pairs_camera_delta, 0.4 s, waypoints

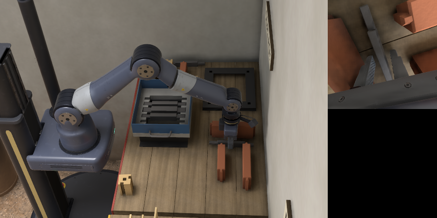R 258 127 1914, 8 72 69, -15 70 -70, 31. Base. Camera 1465, -8 -71 -69

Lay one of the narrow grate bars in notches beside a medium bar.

position x=+0 y=+0 z=+0 grip=-31 | base forward=+0 left=+0 turn_left=+0.0
